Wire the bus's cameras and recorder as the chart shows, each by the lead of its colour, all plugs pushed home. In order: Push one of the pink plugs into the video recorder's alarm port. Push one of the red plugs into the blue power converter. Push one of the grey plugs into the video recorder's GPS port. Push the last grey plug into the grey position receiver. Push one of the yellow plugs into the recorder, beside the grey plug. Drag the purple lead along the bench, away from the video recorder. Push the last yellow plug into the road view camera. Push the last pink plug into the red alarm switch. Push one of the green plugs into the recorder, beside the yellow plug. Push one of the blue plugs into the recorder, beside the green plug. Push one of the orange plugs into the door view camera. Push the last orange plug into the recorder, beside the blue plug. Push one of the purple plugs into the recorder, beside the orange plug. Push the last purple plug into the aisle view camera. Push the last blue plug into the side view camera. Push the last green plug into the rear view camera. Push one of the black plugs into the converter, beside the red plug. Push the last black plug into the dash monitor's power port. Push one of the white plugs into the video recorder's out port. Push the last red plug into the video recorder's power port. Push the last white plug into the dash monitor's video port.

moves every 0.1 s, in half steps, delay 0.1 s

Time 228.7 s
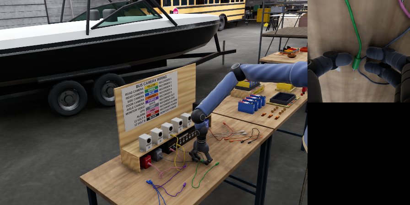C520 R564748632502598518424490565023t500477658i515522660m485522660e633605674

Rt500501500
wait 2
R502500498
R502502498
R500506498t500500501
R500496498
Rt500499502
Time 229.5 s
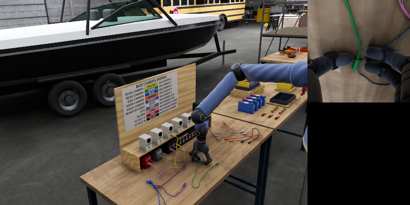C520 R564748632502598518424490565021t500478658i515522660m485522660e633606674

hold
Rt500499500
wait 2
R502496498t500505500i500495500m500495500
hold
Ri500495500m500495500
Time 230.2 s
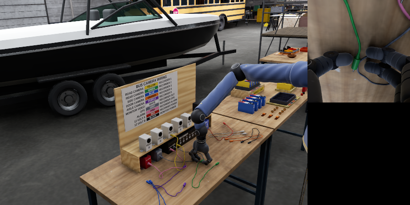C520 R564748632502598518424490565017t500480658i515519660m485519660e634606674

Rt500503500i500495500m500495500
Rt500503500i500496500m500496500
Rt500503500
Rt500502499i500497499m500498499
Rt500502498i500497498m500497499
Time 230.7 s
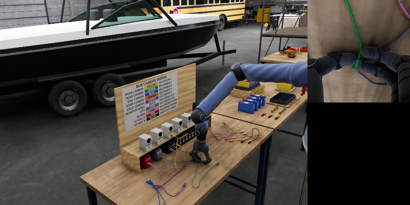C520 R564748632502598518424490565007t500484659i515514660m485514660e634605674

hold
Rt500502499i500497499
Rm500498499
Rt500503499i500497499m500497499
Rt500504498i500497499
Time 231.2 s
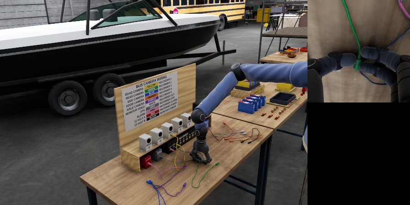C520 R564748632502598518424490565005t500485658i515512660m485512659e634605674

Rt500505498i500496499m500496499
Ri500496498m500495498
R502492498t500506497i500495498
R502484498m500494498
R500468498t500507496m500493497
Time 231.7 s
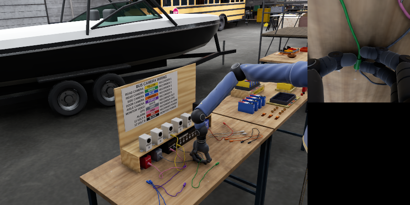C520 R565747632502598518424490565004t500485658i515510659m485512660e634605675

R501454496t500508496i500495497
R503450496i500494497m500492496
R503454496t500509495
R502470498i500494497m500491496
Rt500510495i500493497
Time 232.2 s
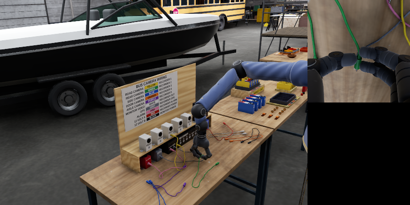C520 R564737632502598518424489565003t500485658i515509659m485513661e636600677

Rt500510494m500490495
hold
Rt500511493i500492495m500489494
hold
Rt500512493i500491495m500488494
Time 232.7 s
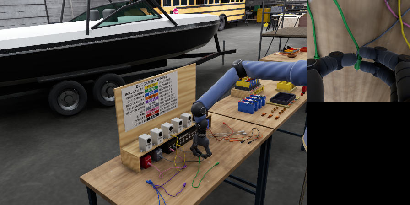C520 R565737632502598518424490565003t500486659i515509660m485513661e636600676

hold
Rt500513492m500487493
hold
Rt500514491i500490494m500486493
hold
hold
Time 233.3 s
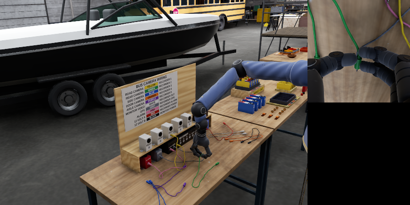C520 R565737632502598518424490565002t500486659i515508660m485512661e636600676

hold
hold
Rt500515491i500490494m500486492
hold
hold
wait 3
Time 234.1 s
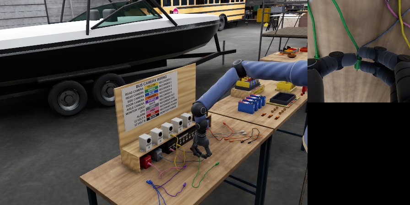C520 R565737632502598518424490565002t500486659i515508659m485512661e636600676

hold
hold
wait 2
R507484509502490502500e513486508
R513470524502478502500
R519464547504460503500
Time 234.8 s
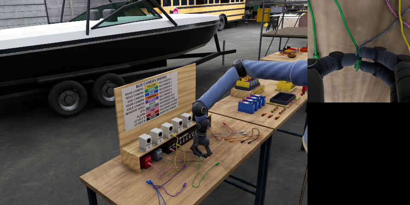C520 R565734635500598519420489559002t500486659i515508660m485512661e639598678

R523470564505442505500
R516480571505430507500
R508488568505428507500e594484536
R497496562503428507500e579476528
R488500555503428509500e573478523
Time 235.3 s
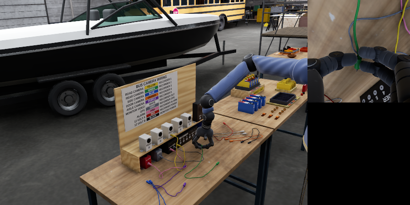C520 R568730652484597518402483504002t500486659i515508660m485512661e660592687

R480504552501430508500
R474508551501430508500
R462516553499430508500
R447524557499430510500e508510501
R437528555499438510500e481510495
